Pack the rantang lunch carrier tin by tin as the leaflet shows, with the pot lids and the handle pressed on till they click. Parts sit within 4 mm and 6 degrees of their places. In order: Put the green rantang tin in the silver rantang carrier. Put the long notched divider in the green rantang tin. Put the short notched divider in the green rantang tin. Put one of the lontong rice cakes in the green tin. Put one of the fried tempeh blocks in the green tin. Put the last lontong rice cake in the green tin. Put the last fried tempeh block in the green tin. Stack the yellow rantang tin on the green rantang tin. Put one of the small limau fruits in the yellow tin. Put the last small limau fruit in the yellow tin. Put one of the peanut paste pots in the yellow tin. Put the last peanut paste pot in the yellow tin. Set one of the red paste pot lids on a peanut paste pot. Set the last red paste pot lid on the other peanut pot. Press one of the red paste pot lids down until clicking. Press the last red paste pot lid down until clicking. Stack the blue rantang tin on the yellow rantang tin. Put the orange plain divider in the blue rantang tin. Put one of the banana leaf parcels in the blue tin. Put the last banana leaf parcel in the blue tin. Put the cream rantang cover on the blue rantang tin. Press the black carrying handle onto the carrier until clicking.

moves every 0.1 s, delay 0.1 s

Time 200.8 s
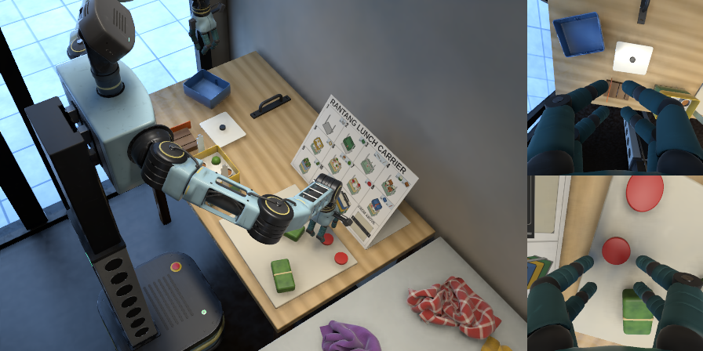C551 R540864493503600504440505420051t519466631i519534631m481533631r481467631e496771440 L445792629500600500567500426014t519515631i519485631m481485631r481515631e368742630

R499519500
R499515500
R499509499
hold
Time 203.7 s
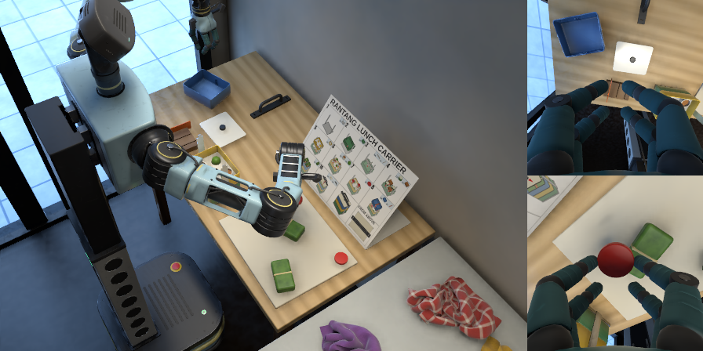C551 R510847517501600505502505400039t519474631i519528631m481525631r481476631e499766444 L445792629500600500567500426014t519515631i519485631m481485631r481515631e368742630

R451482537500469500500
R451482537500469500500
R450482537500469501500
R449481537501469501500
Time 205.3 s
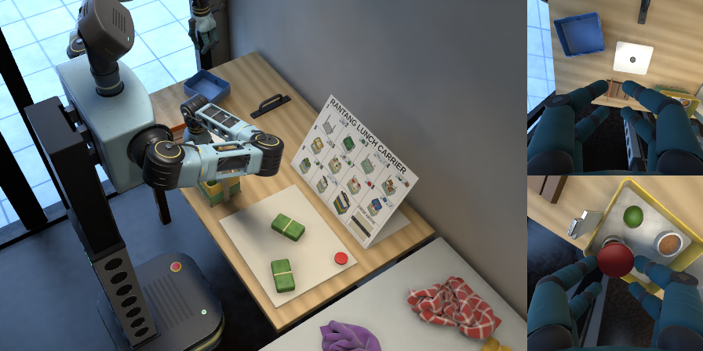C551 R440842548495600502593505463039t519474631i519528631m481525631r481476631e492773491 L444792629500600500567500426014t519515631i519485631m481485631r481515631e368742630

hold
hold
hold
hold
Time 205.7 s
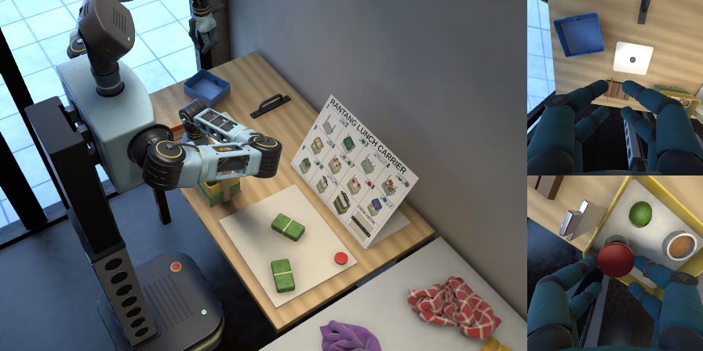C551 R439844547495600502593505463039t519474631i519528631m481525631r481476631e492774491 L444792629500600500567500426014t519515631i519485631m481485631r481515631e368742630

hold
R500499498
hold
hold
R500500498
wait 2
R500506498
R499512498500502500500
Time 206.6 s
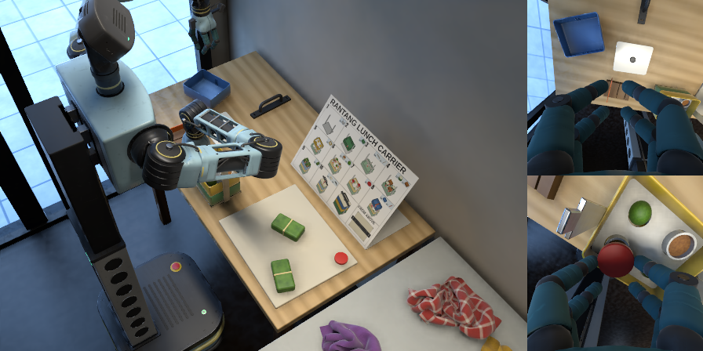C551 R439844547495600502593505463039t519474631i519528631m481525631r481476631e492774490 L444792629500600500567500426014t519515631i519485631m481485631r481515631e368742630

R499515498
R499515498
R500513498
R500511498
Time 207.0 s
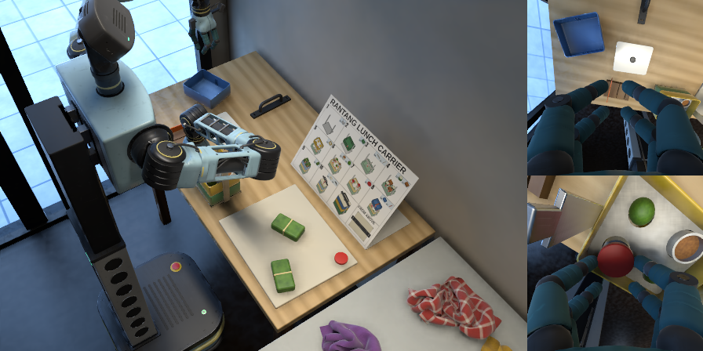C551 R439850547495600502592505461039t519474631i519528631m481525631r481476631e491776490 L444792629500600500567500426014t519515631i519485631m481485631r481515631e368742630

R500507499
hold
hold
hold
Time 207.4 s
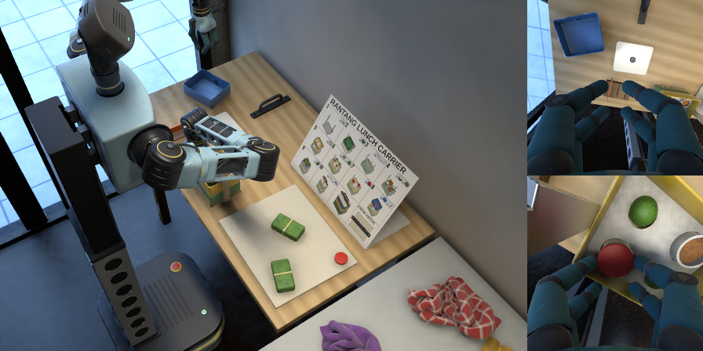C551 R439852547495600502592505461039t519474631i519528632m481525631r481476631e490777490 L444792629500600500567500426014t519515631i519485631m481485631r481515631e368742630

Rt500501500i500498500
Ri500499500
Rt500499500i500501500m500501500r500499500
Rt500497500i500503500m500504500r500496500
Rt500495500i500505500m500505500r500495500
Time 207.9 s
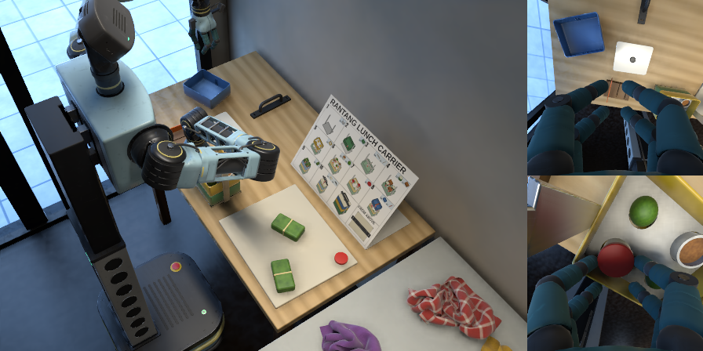C551 R439851547495600502592505461041t519472632i519530632m481526631r481475631e490777490 L444792629500600500567500426014t519515631i519485631m481485631r481515631e368742630

hold
Ri500501500m500503500r500496500
Rm500502500
hold
Rt500500499i500499499
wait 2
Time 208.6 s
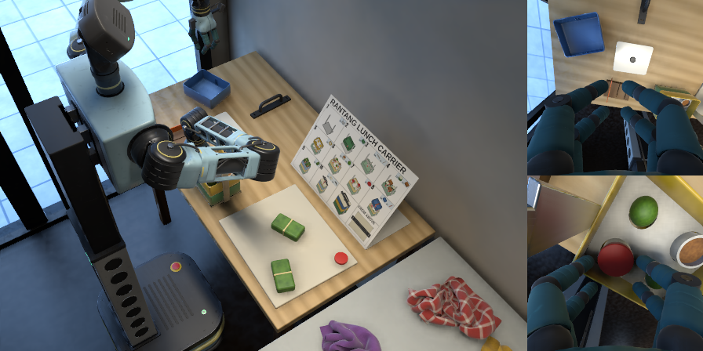C551 R439851547495600502592505461047t519469631i519532631m481530631r481469631e490777490 L444792629500600500567500426014t519515631i519485631m481485631r481515631e368742630

R500488498
R500475495500502500500
R501463484500509500500
R504460471500516500500
R510466456500523500500
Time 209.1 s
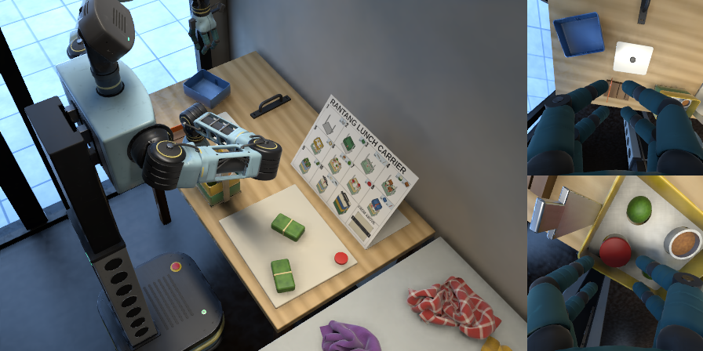C551 R439843545495600503590506456047t519469631i519532631m481530631r481469631e494773487 L444792629500600500567500426014t519515631i519485631m481485631r481515631e368742630

R517476446500526500500
R526489442499525500500
R534500443499521500500
R541508447498518500500
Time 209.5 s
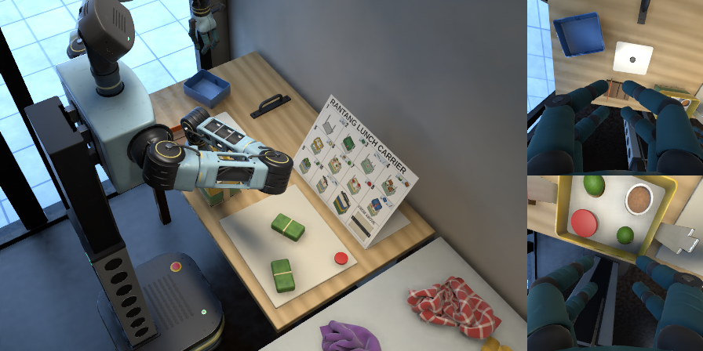C551 R446835528496600505574506433047t519468631i519532631m481530631r481469631e500770466 L444792629500600500567500426014t519515631i519485631m481485631r481515631e368742630

R545512451498517500500
R550514456499519500500
R554515461499522499500
R557515466499526499500
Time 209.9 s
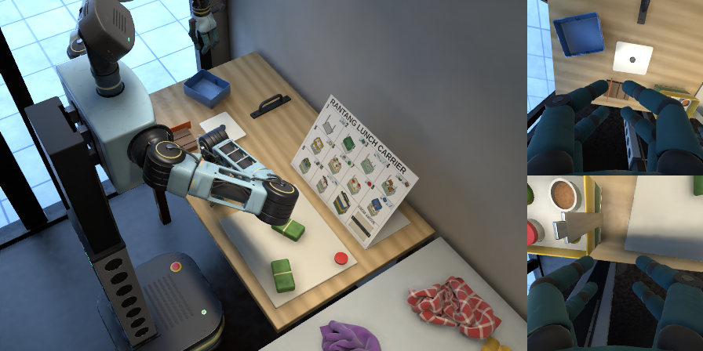C551 R462839512496600505558506419047t519468631i519532631m481530631r481469631e498765441 L445792629500600500567500426014t519515631i519485631m481485631r481515631e368742630

R559515470499528499500
R560514473500530499500
R561514475500530499500
R561514475500531499500
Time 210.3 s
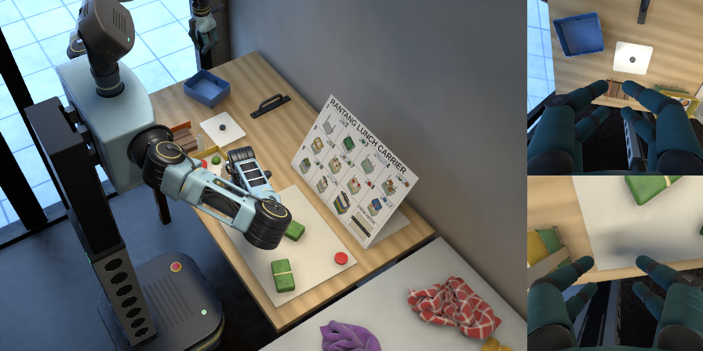C551 R482845502498600505528506404047t519468631i519532631m481530631r481469631e493762427 L445792629500600500567500426014t519515631i519485631m481485631r481515631e368742630

R561513476500531499500e494492488
R561513476500531499500
R561513476500531499500
R561513476500531500500
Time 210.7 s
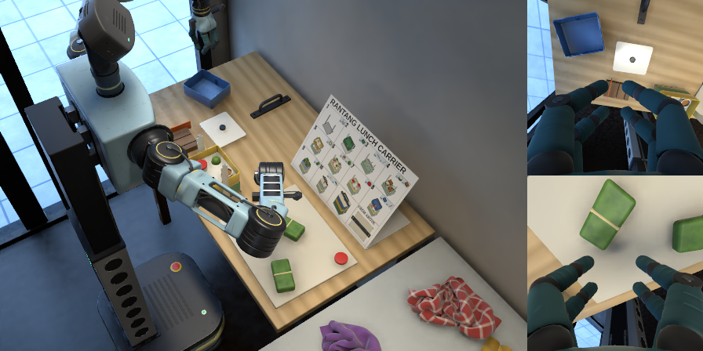C551 R503849494500600505492505400047t519468631i519532631m481530631r481469631e491759423 L445792629500600500567500426014t519515631i519485631m481485631r481515631e368742630

R561514476499531500500
R561514477499531499500
R561514477499531499500
R560514477500531498500
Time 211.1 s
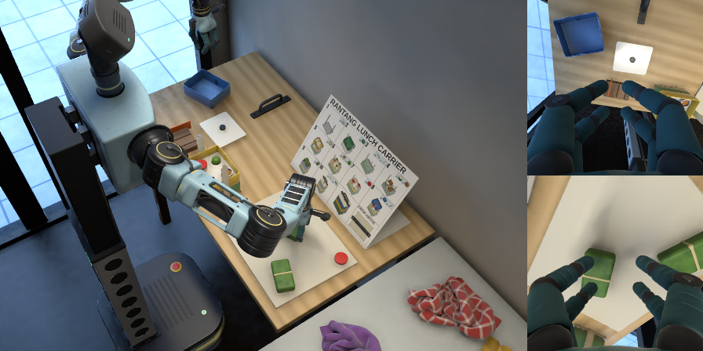C551 R525854486501600504456504410047t519468631i519532631m481530631r481469631e492761426 L445792629500600500567500426014t519515631i519485631m481485631r481515631e368742630

R559514477500531499500
R554513480500528498500
R545512483500523499500
R528507490500515498500
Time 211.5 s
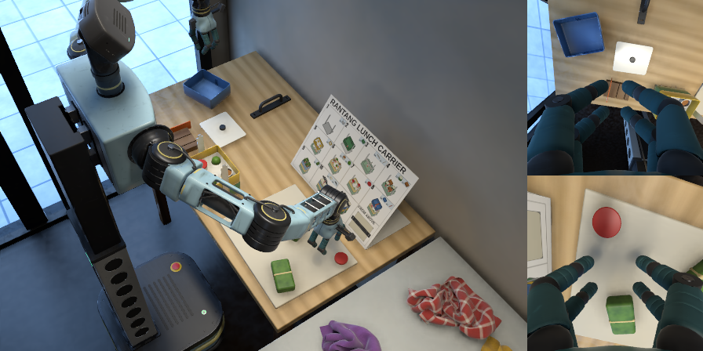C551 R545859478503600504428505431047t519468631i519532631m481530631r481469631e495765433 L445792629500600500567500426014t519515631i519485631m481485631r481515631e368742630

R513503495
hold
hold
hold
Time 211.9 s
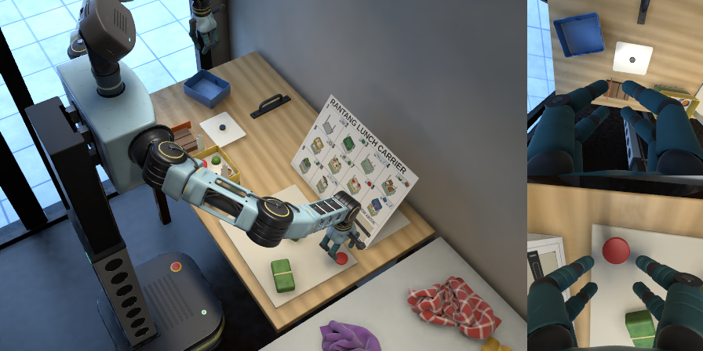C551 R550861476504600503421505438047t519468631i519532631m481530631r481469631e495766434 L445792629500600500567500426014t519515631i519485631m481485631r481515631e368742630

hold
hold
hold
R498500501
hold
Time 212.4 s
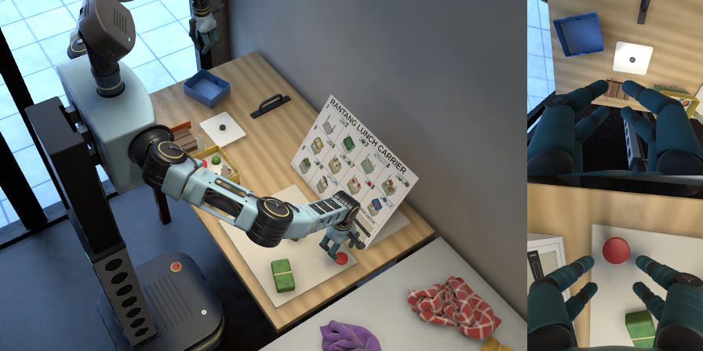C551 R550861476505600503422506438047t519468631i519532631m481530631r481469631e495766435 L445792629500600500567500426014t519515631i519485631m481485631r481515631e368742630

hold
hold
R499507500t500496500i500504500m500505500r500496500
R499515501
R499522501
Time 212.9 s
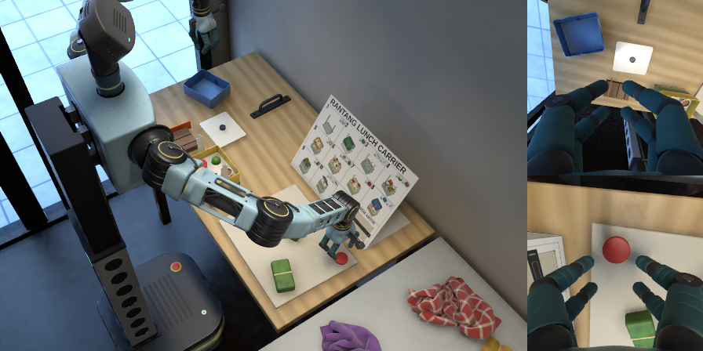C551 R550862476505600503422505438050t519467631i519533631m481532631r481468631e495767436 L445792629500600500567500426014t519515631i519485631m481485631r481515631e368742630

R499522501500500500500
R498520500
R499515500
R498509500
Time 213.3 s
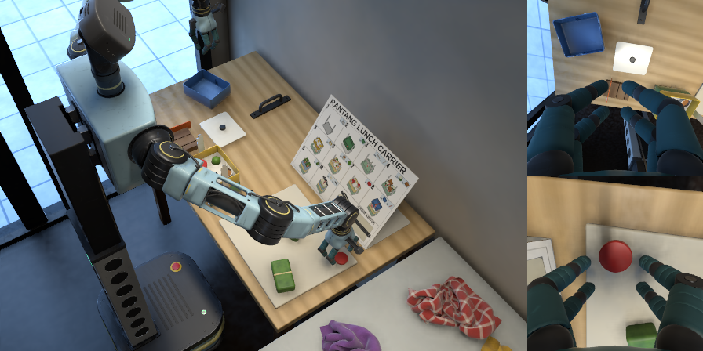C551 R550870477504600503422505438054t519465631i519535631m481535631r481466631e496771440 L445792629500600500567500426014t519515631i519485631m481485631r481515631e368742630

hold
hold
hold
Rt500505500i500495500m500495500r500505500
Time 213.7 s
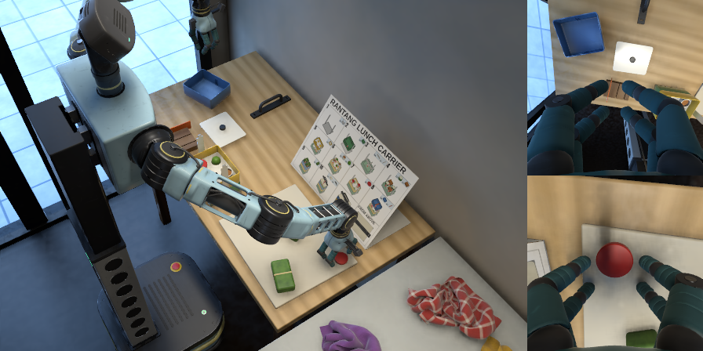C551 R550872477504600503422505438054t519465631i519535631m481535631r481466631e496772440 L445792629500600500567500426014t519515631i519485631m481485631r481515631e368742630

hold
hold
Rt500505500i500495500m500495500r500505500
Ri500495500m500495500
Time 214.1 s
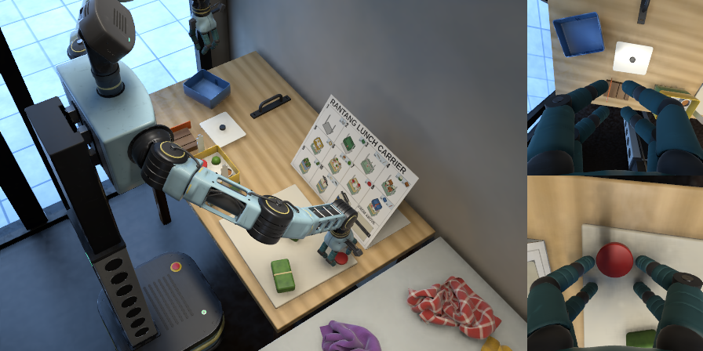C551 R550872477504600503422505438045t519470631i519530631m481530631r481470631e496772440 L445792629500600500567500426014t519515631i519485631m481485631r481515631e368742630

Rr500504500
Rt500502500r500502500
Rt500503499i500496499m500496499r500504499
Rt500506499i500491498m500492498r500509498
Rr500508498
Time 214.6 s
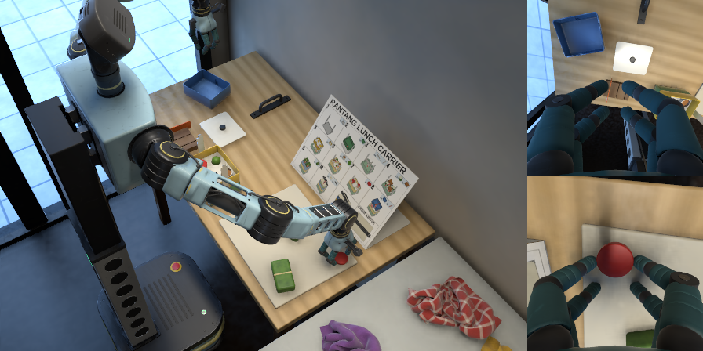C551 R550871477504600503422505438039t519473631i519528631m481526631r481475630e496772440 L445792629500600500567500426014t519515631i519485631m481485631r481515631e368742630

R499497500t500506499i500490498m500493499r500507499
R498486501t500506499i500490498
R495473504500501500500t500505499i500492498m500499500r500501500
R485462513500505500500t500504500i500494499m500502501r500498501e501477484
